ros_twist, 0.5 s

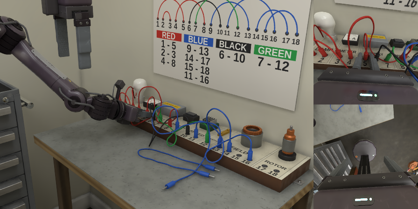R 303 -52 379, 0 0 -100, 0 -100 0, 110. L 676 334 57, 92 19 -35, 21 -98 0, 22. Base. Camera 106 -675 512, 49 80 -34, 85 -52 0

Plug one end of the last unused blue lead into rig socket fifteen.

right_twist: {linear: {x: 0.000, y: 0.000, z: 0.000}, angular: {x: 0.00, y: 0.00, z: 0.00}}
right_gripper: {position: 0.110}
left_twist: {linear: {x: -0.094, y: -0.027, z: 0.029}, angular: {x: 0.00, y: 0.00, z: 0.00}}
left_gripper: {position: 0.022}
cmd_vel: {linear: {x: 0.000, y: 0.000}, angular: {z: 0.000}}
